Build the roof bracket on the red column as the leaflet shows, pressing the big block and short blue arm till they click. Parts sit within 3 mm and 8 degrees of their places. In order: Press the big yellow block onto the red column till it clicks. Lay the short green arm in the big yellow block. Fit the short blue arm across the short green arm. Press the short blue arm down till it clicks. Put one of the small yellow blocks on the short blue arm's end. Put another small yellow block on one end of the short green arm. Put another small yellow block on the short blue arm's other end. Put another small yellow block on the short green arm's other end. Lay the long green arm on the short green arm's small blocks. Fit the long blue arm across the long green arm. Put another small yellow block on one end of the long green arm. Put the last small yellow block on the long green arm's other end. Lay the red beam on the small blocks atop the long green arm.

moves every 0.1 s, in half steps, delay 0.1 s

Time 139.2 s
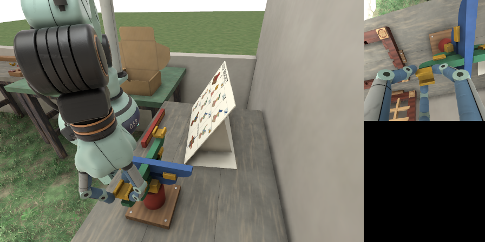C535 R468580302505600499584496553034t500475646i522512646m478512646e442468370

R501502502497500500500
R501506502496500498500
R501506502
R502506499
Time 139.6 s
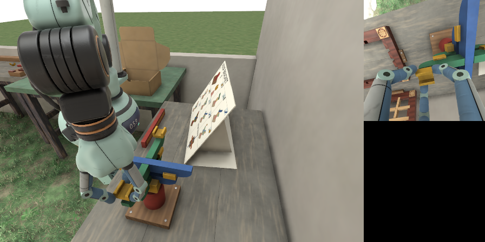C535 R468581302506600498584496554034t500475646i522512646m478512646e442467370

R502506499
R500506500
R501506502
R500506500
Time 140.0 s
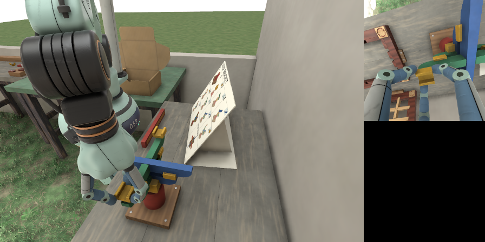C535 R469582302506600498584496554034t500475646i522512646m478512646e442468370

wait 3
Rt500505498i496497498m504497498
Rt500499500i499500500m501500500
Rt500498500i502501500m498501500
Rt500496500i504502500m496502500
Rt500496500i504502500
